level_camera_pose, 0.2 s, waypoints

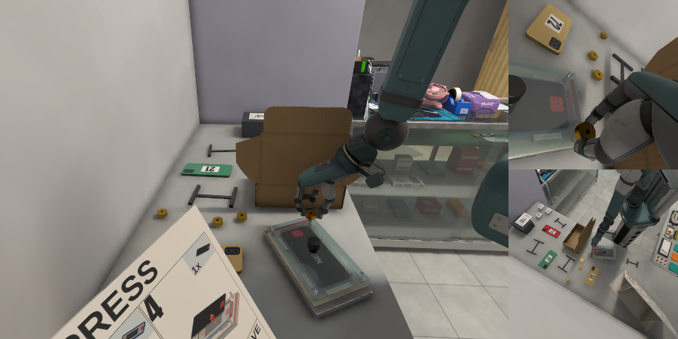R 133 397 515, 0 100 -1, -95 0 32, 10, tips 14 29 124, 16 64 126, 7 45 69. Base. Camera 452, 0 49 87, 100 -1 0
R533599379500600499405500532010t500500500i500500500m500500500 B500500500

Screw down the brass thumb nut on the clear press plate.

R533599379500600499405500532016t501495500i499505500m500500499
